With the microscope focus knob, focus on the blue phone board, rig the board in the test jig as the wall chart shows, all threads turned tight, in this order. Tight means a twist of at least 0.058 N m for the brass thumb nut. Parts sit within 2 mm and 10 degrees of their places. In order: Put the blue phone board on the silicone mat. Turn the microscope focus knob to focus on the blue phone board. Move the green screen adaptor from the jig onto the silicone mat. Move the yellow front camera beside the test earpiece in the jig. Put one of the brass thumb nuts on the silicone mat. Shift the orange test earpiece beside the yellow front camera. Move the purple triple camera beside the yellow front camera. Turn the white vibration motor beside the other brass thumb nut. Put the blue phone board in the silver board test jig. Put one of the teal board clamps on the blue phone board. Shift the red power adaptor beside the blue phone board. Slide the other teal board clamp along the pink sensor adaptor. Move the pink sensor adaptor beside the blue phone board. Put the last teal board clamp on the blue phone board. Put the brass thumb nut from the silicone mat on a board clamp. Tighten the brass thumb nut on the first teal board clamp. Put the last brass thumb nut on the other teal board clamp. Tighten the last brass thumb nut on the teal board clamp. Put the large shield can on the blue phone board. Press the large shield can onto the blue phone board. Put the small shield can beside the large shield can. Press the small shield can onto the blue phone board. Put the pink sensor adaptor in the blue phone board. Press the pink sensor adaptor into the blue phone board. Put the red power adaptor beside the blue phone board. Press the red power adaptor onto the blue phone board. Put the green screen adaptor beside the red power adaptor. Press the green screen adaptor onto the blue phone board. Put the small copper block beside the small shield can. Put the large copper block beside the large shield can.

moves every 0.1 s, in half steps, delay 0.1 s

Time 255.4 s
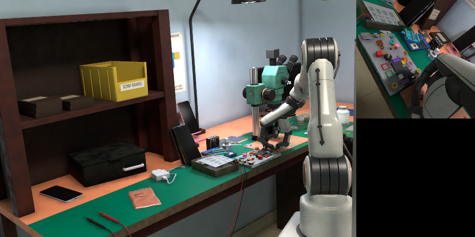C513 R588640672503600498405503532000t524552655i526580657m509564589r486561580l469559572e602536574

Rt500499500i500501500
Rt500498500i500502500
Rt500497500i500503500
Rt500498500i499503500m500500502r500499501l500499501
Rm500499508r500499502l501497504
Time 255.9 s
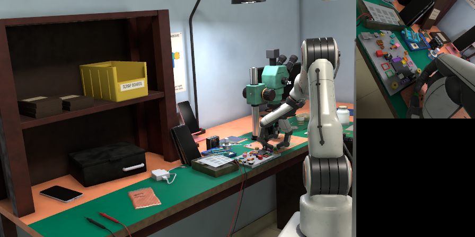C513 R589640672503600497405503532002t524550655i526583657m509564589r486561580l469559572e602536574

Rt500500499m500499508r500497509l501497508
R498492500i500500499m499500509r500498506l500500506
R498484498m499501505l500500503
R500472498m500500503r500500503l501500502
R500460498i500499500m500500503l501500502
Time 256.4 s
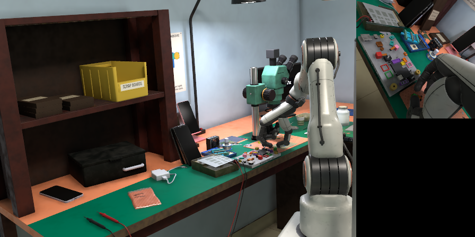C513 R588638672503600497405503532003t524550654i525584657m509563601r486558587l469557580e602536573

R488458491496508491500r500500503l501500502
R464468478489522475500m500500503r500500503l500500502
R444476465485536466500r500500503
R434484455489546475500m500499502l500499502
R429490449494552488500r500499502l501499501
